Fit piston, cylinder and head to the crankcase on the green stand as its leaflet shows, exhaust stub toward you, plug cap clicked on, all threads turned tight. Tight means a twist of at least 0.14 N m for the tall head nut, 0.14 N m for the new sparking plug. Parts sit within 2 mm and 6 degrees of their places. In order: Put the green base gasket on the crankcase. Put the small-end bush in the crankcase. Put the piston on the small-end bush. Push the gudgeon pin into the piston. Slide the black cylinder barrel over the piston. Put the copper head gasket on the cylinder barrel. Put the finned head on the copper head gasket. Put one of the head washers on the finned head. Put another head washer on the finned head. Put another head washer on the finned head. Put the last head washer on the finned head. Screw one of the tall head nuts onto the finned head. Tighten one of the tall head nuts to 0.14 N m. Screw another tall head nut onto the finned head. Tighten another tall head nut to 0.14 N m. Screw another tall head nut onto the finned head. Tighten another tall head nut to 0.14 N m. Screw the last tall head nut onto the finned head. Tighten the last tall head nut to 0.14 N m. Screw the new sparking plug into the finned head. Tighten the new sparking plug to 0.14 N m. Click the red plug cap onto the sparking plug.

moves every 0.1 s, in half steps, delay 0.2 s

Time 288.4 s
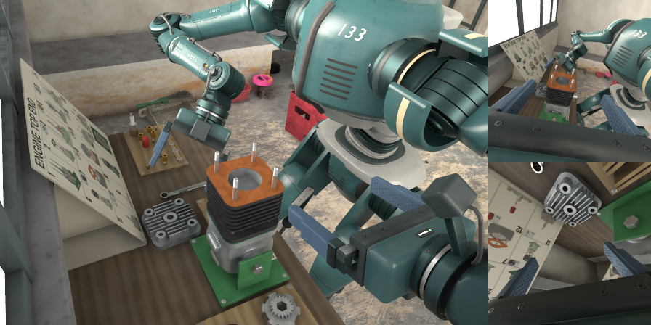C539 R473628388462574444592530477110e456590483 L530576326455526586589500546109e623577306

R492522500513528479500
R489522500513526479500
R490522499513526479500
R492522500513528479500
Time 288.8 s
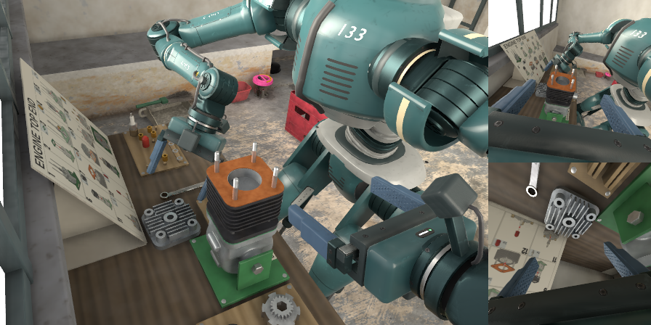C539 R471633387464585461589519459110e456592476 L529576326455526586589500546109e623577306

R493522499511528480500
R493524499511528480500
R492522500513526479500
R494522500513526479500
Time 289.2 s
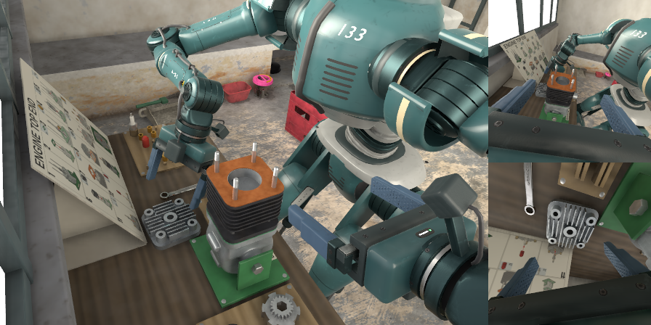C539 R469638387473593475581509442110e457595471 L530576326455526586589500546109e623577306

R494524500513528479500e504504479
R497524500513528479500
R497522500513528479500
R499524501513526479500
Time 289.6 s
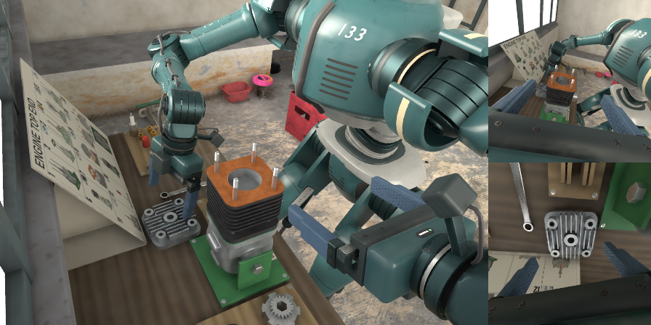C539 R468643387485598489568502427110e458597466 L530576326455526586589500546109e623576306

R499518501510520484500
hold
hold
R500500500500500500500
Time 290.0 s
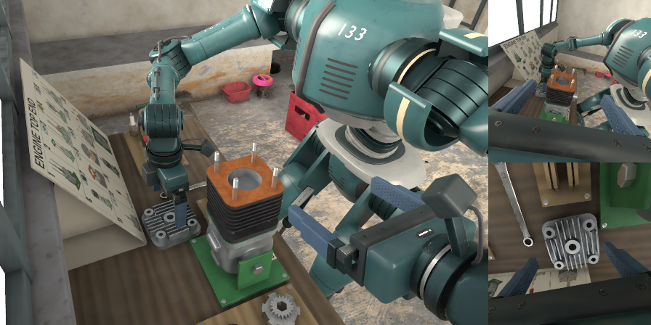C539 R467648387499600500553500415110e460599462 L529576326455526586589500546109e623576306

hold
hold
R501516496497500500500
R503532492496500501500
R504534493
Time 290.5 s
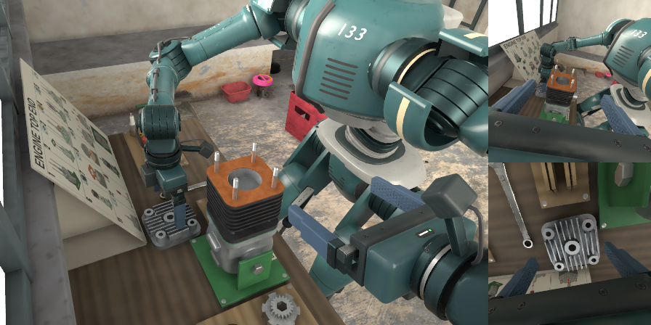C539 R467648387500600500552500415110e460599462 L530576326455526586589500546109e623576306

R503528497
R501526499
R500522500
R500514500
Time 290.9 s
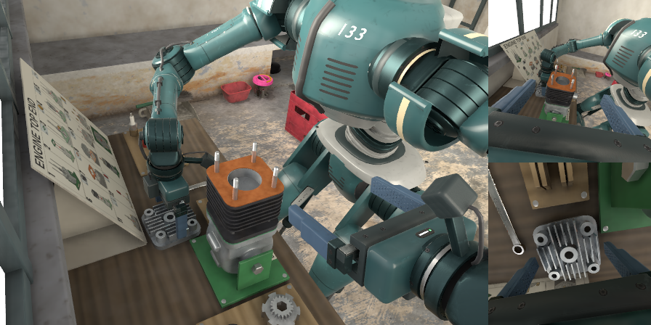C539 R468656386500600498552499415110e462602462 L530576326455526586589500546109e623576306

hold
hold
hold
R500500500500500500488
hold
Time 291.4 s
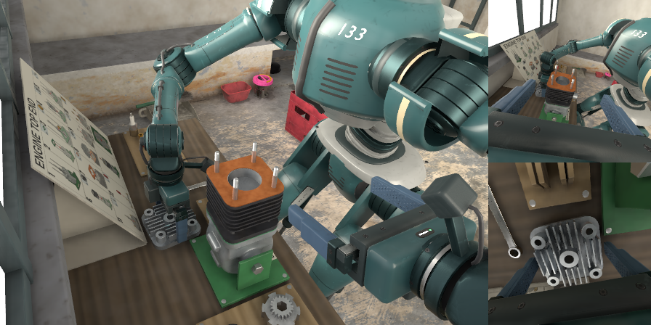C539 R468658386499600498552499415110e462604462 L530576326455526586589500546109e623576306

hold
hold
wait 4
R499488499
R497470500
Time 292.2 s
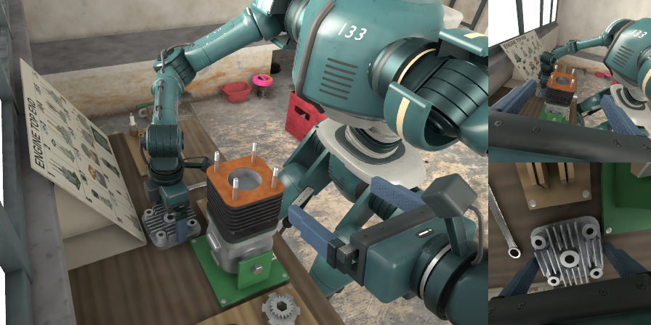C539 R468658386499600498552499415108e462604462 L530576326455526586589500546109e623576306

R492442503
R484416507500502500500
R482402507e477456503
R483398506500502500500e479452499
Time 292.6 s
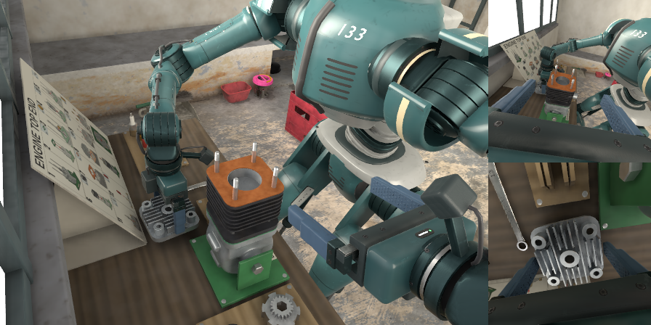C539 R467650386500600498552499415108e461601462 L529576326455526586589500546109e623576306

R489396503e477442497
R494396500500502500500e472414497
R501396499e473396496
R507394496501502501500e482390490
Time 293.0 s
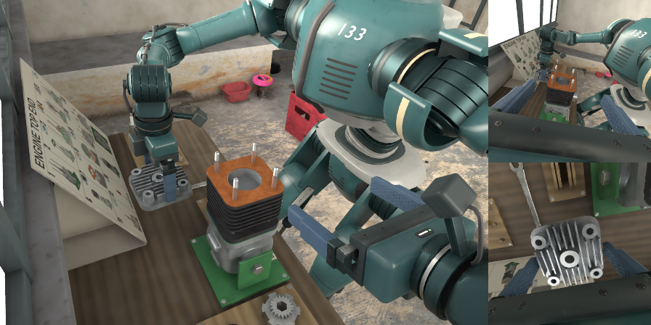C539 R464627388500600498551498414108e456591462 L529576326455526586589500546109e623576306

R517396492e492398483
R527402485500502500500e500406480 Le500500500
R537408480e509408472
R548412475500502500500e516416465
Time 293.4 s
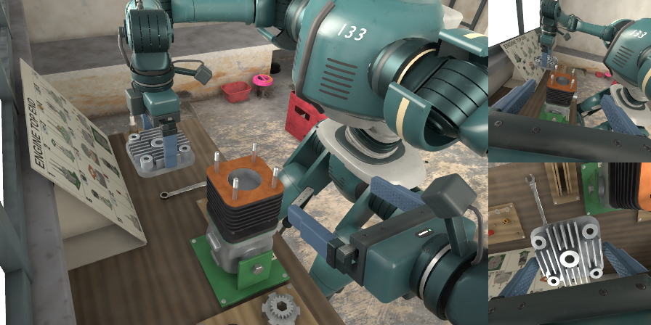C539 R467605386499600499550499413108e452568460 L529576326455526586589500546109e623576306

R559424469e520436458
R571434463e527440451
R579450461500502500500e533440448
R585464458e537454441
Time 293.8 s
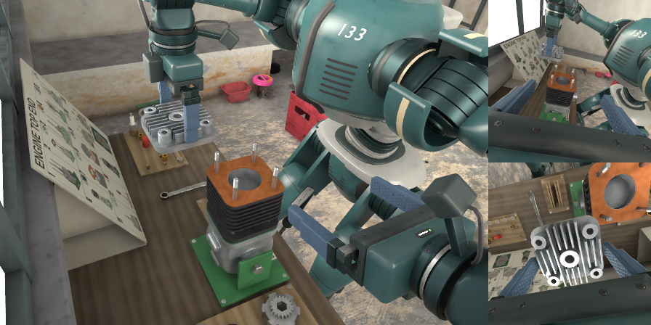C539 R479588380500600499549499413108e455550452 L529576326455526586589500546109e623576306

R585484458e537474438
R582502458
R569514465499502501500
R544524476
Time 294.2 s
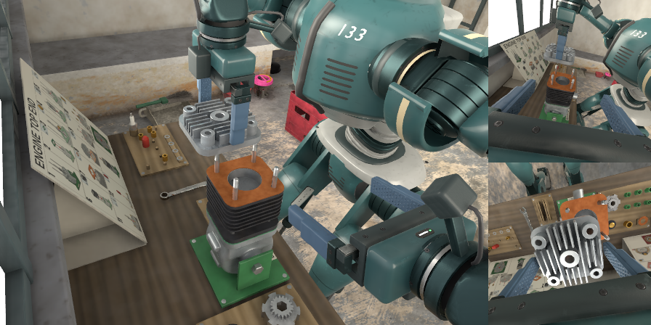C539 R497582371500600500548500412108e463541439 L529576326455526586589500546109e623577306

R524522487
hold
R500498500
hold
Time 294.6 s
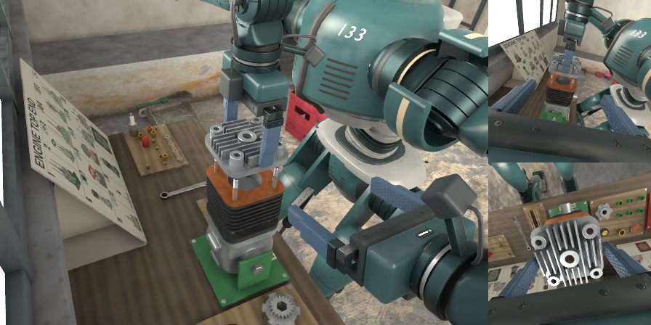C539 R506587366499600499547500412108e467542430 L529576326455526586589500546109e623577306

hold
hold
hold
R499498501
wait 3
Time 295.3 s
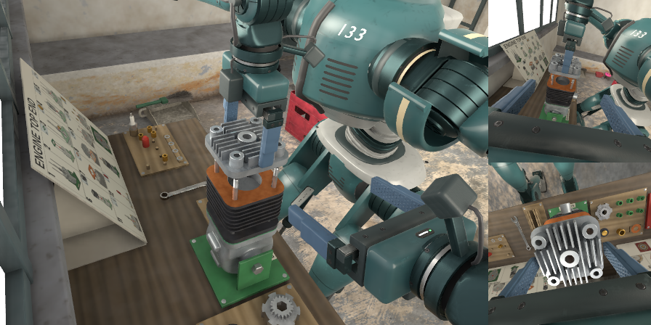C539 R506587366499600499547500412108e467542431 L529576326455526586589500546109e623577306

R503502497
R504508496499502499500
R503510497
R500506500
R500504500
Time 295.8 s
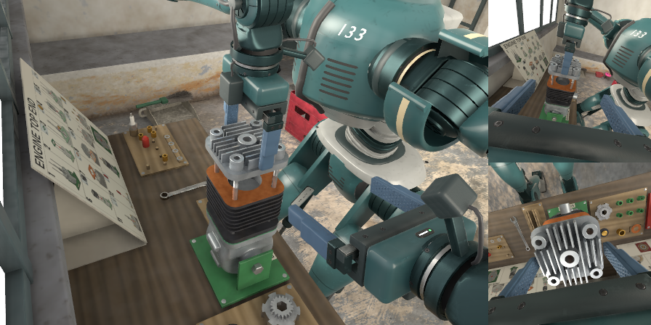C539 R506588366499600499546499411108e467543430 L529576326455526586589500546109e623577306

R500506500
R501512501
R501512501
R500506500
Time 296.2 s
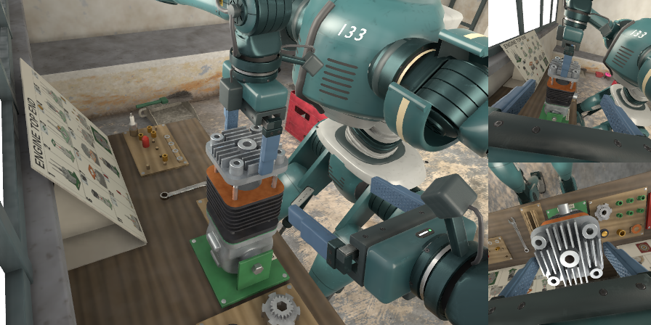C539 R506591365500600499546499411108e467544430 L529576326455526586589500546109e623577306

hold
hold
hold
R500510500
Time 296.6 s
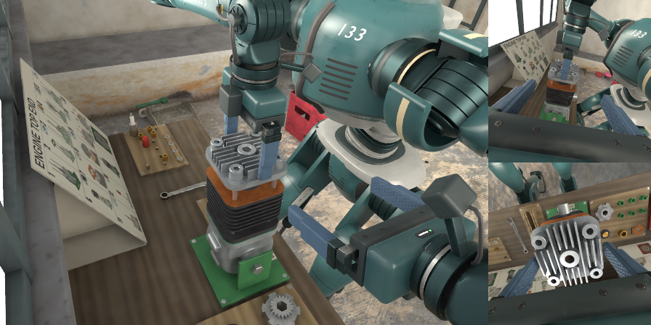C539 R506593365500600499546499411108e467545430 L529576326455526586589500546109e623577306

R500522500
R500528500
R500526500
R500520500
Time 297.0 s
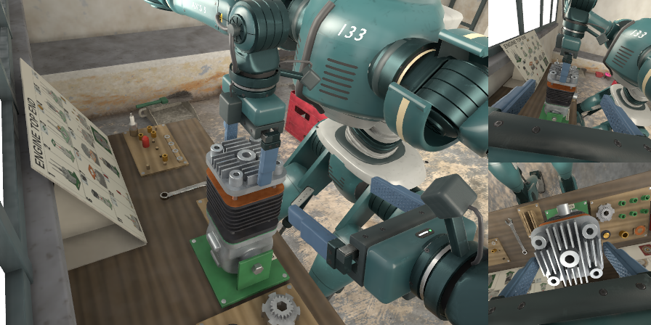C539 R506596365500600499546499411108e466546430 L529576326455526586589500546109e623577306

R500514500
R501506501
hold
hold
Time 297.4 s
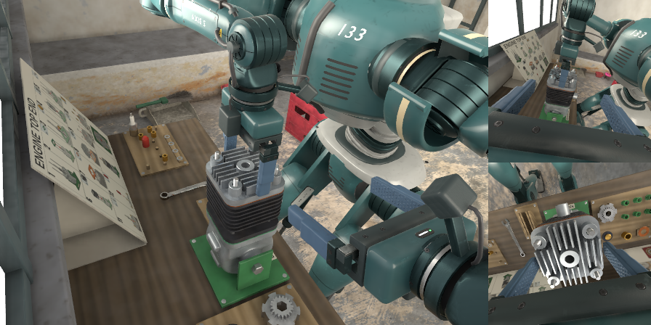C539 R506601365500600499546499411108e466549430 L529576326455526586589500546109e623577306

R500502500500500500510
hold
hold
hold
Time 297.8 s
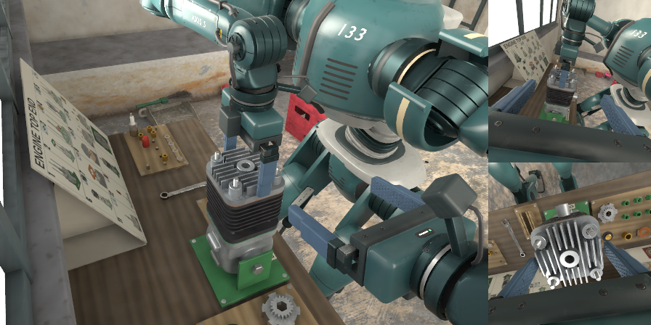C539 R506601365500600499546499411110e466549430 L530576326455526586589500546109e623577306

R500490500
R499470501e504480501
R497450503501494501500e506468506
R496434507500486500500
R486436523500476500460
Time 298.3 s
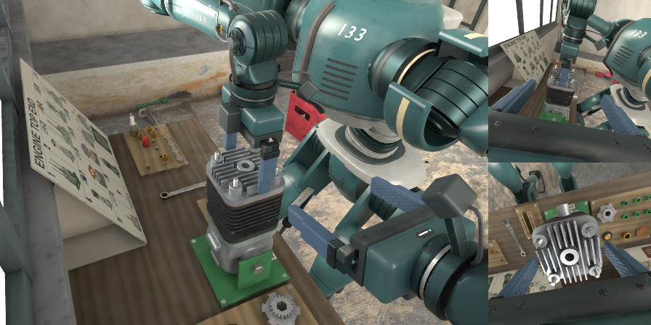C539 R506598365500600499546499411110e466548430 L529576326455526586589500546109e623577306

R470452549500470500460
R462480569500466500460
R456514578500464500460
R456538578501462499460
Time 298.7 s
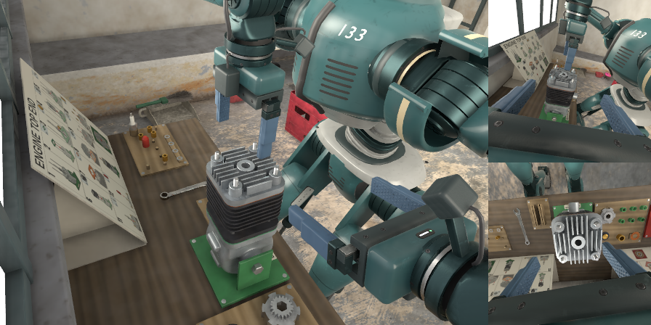C539 R503585371499600498560499420101e464542436 L530576326455526586589500546109e623577306

R459548575503462500460
R460554573503464500460
R463556571501464499461
R463560568501464499500e484538581
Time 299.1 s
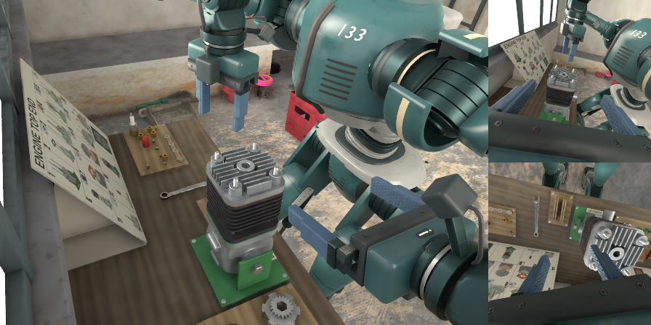C539 R493592388500600498581499441065e455550453 L529576326455526586589500546109e623577306

R463562568501464501500
R464564566501464501500
R464564564501464499500
R464566564501464499500
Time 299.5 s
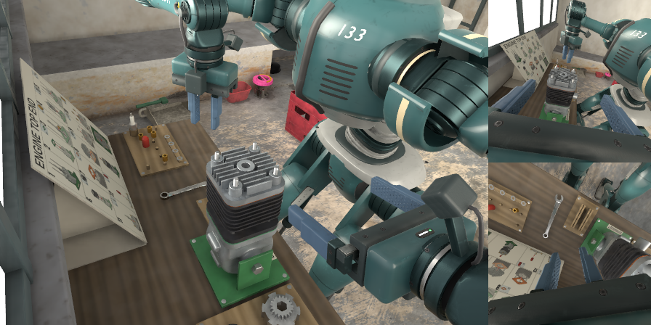C539 R485605404500600499594499465029e451559472 L530576326455526586589500546109e623577306

R467566564501464501500
R469566562501464501500
R467568561501462499500
R466570559501462499500
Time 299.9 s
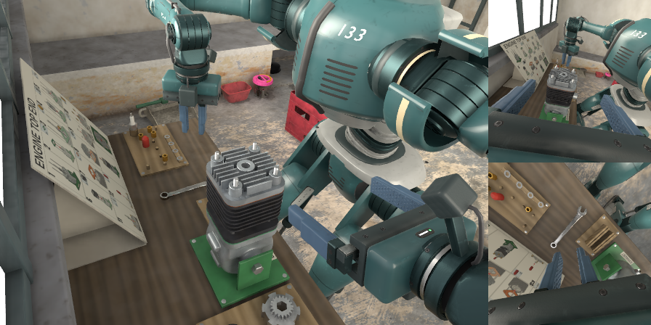C539 R477620418500600499600500492026e453568490 L529576326455526586589500546109e623577306

R466570559500464500500
R469570556500464500500
R472570554500464500500e528510548
R476564547501468501500e521502538
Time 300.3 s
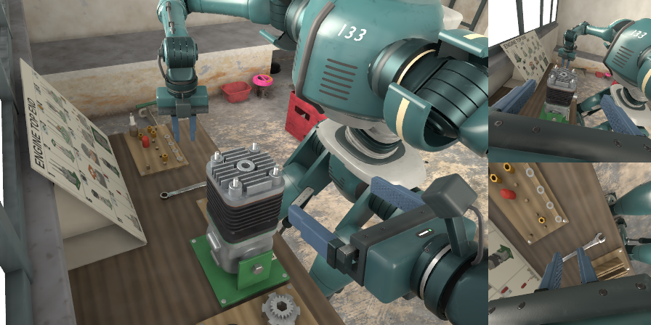C539 R470636432501600499598499521026e460574506 L529576326455526586589500546109e623577306

R482552535501476501500
R490534521500484500500
hold
R499502501
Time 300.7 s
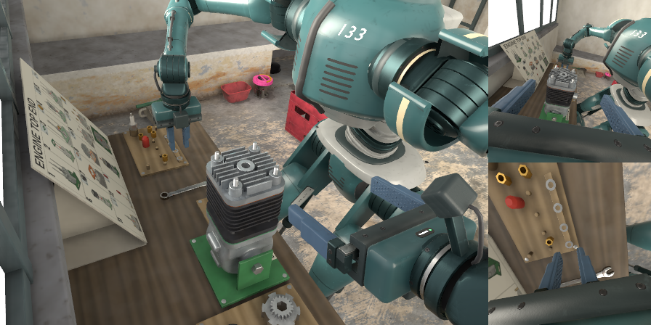C539 R465650442500600500590500543026e465576515 L530576326455526586589500546109e623577306

hold
hold
R503514494500500500497
R504528490
R503534494
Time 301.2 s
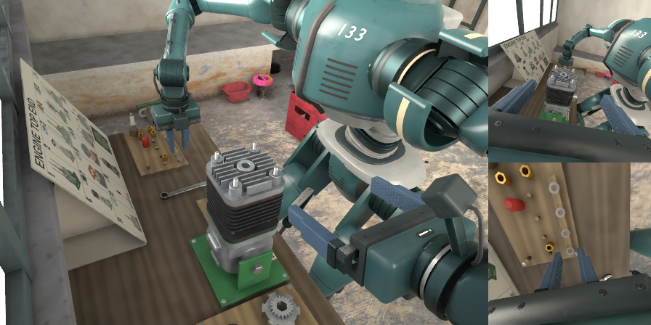C539 R464652443500600500589500546026e466576515 L529576326455526586589500546109e623577306

R501530499
R501518499
hold
hold
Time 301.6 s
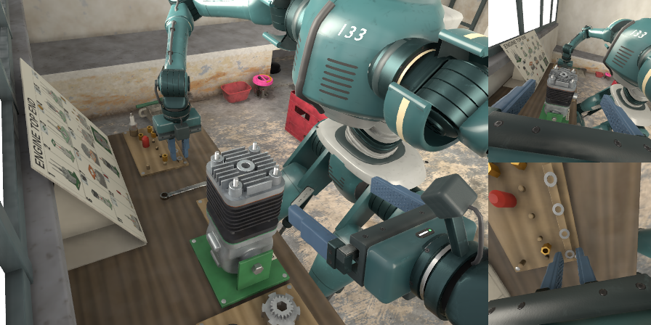C539 R464658442500600500589500546023e465579513 L529576326455526586589500546109e623577306

R500498500500500500489
hold
hold
hold
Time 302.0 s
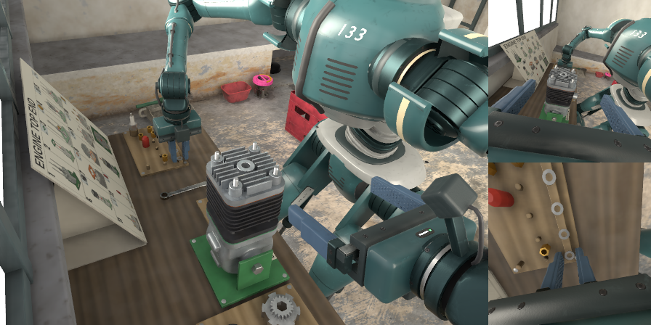C539 R465659441500600500589500546017e464579513 L530576326455526586589500546109e623577306

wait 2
R501478499
R503454494
R511432480
R521418468
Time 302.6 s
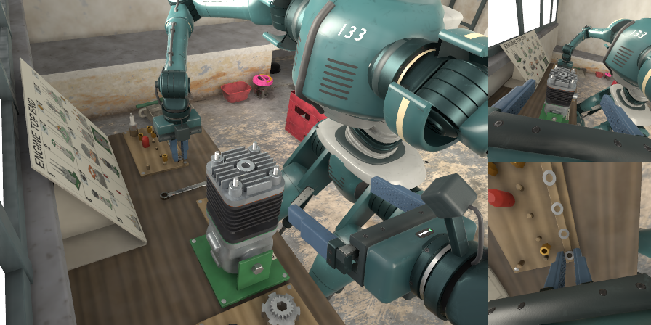C539 R465657441500600500589500546015e465579513 L529576326455526586589500546109e623577306

R531416455
R537418446500500500500
R540422441e466470432
R543426435
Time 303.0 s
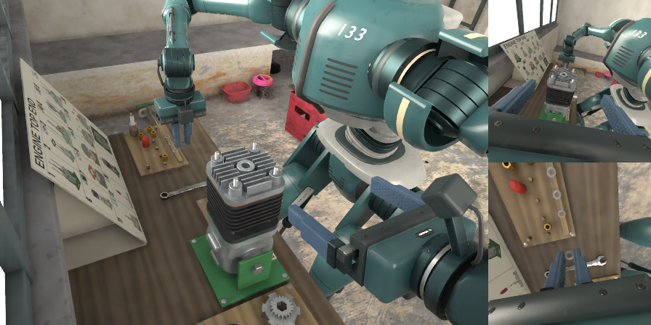C539 R469640435500600500589500546015e461574509 L530576326455526586589500546109e623577306

R544428434500500500500
R545432432
R547434431
R547436428
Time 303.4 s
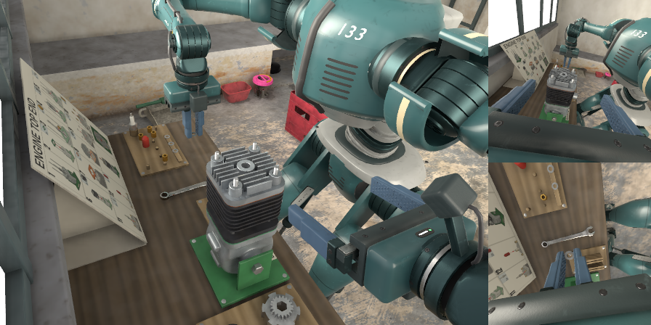C539 R478623421500600500589500546015e454568492 L529576326455526586589500546109e623576306

R548438427
R550440425
R550442425
R550444425e524454408
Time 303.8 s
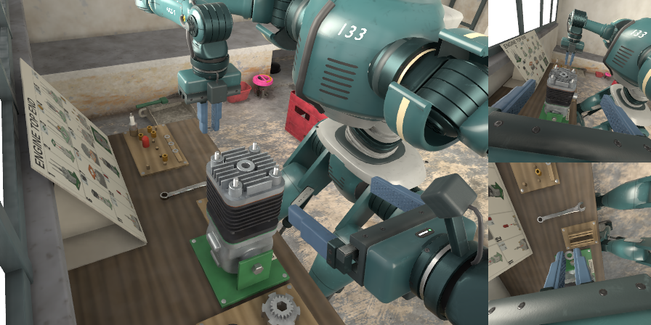C539 R489608405500600501589500546015e451561470 L529576326455526586589500546109e623576306

R553448422499500501500
R554450421
R555454420
R555462420
